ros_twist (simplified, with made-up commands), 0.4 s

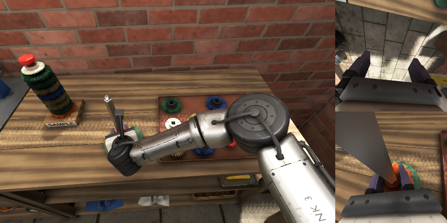R 576 145 72, 82 29 -50, 33 -94 0, 37. L 330 400 346, 0 0 -100, 0 -100 0, 94. Camera 237 -5 581, 64 -4 -77, -6 -100 0

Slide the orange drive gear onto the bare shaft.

right_twist: {linear: {x: 0.000, y: 0.000, z: -0.035}, angular: {x: 0.00, y: 0.00, z: 0.00}}
right_gripper: {position: 0.050}
left_twist: {linear: {x: 0.000, y: 0.000, z: 0.000}, angular: {x: 0.00, y: 0.00, z: 0.00}}
left_gripper: {position: 0.094}
